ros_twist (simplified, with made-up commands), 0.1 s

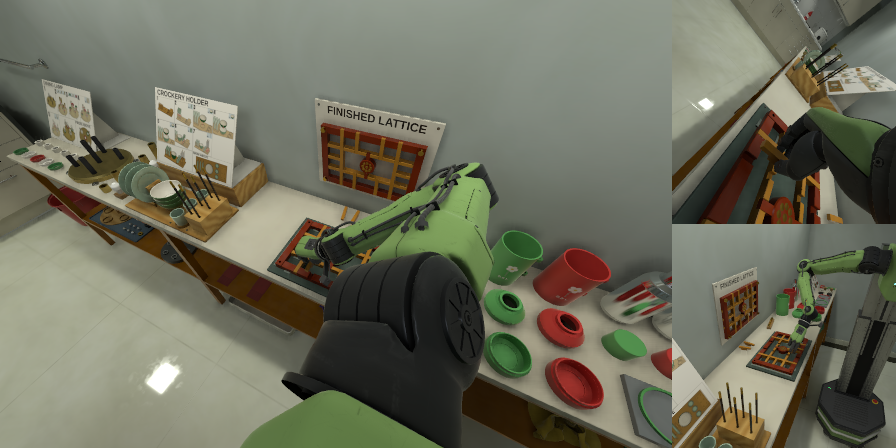R 336 -440 79, 3 -29 -96, 100 -3 4, 7, tips 15 37 125, 24 59 125, 7 60 125, -10 37 62. Base. Head -65 48. Camera 83 -72 738, 28 -61 -74, -91 -42 0

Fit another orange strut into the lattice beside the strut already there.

twist: {linear: {x: 0.000, y: 0.000, z: 0.000}, angular: {x: 0.00, y: 0.00, z: 0.00}}
gripper: {position: 0.000}
thumb: {thumb_x: 0.000, thumb_y: 0.000, thumb_z: 0.000}
index: {index_x: 0.000, index_y: 0.000, index_z: 0.000}
middle: {middle_x: 0.000, middle_y: 0.000, middle_z: 0.000}
ring: {ring_x: 0.000, ring_y: 0.000, ring_z: 0.000}
cmd_vel: {linear: {x: 0.000, y: 0.000}, angular: {z: 0.00}}
head: {pan: 0.00, tilt: 0.00}
